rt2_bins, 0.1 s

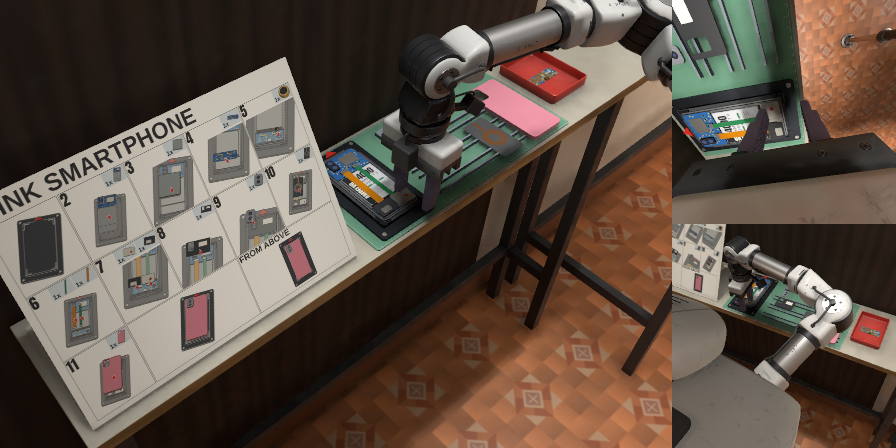R 635 247 41, 0 0 -100, -99 -14 0, 45. Base. Camera 95 782 783, 55 -40 -74, -58 -81 1

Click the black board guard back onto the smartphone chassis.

0 134 120 129 128 128 155 79 128 128 128
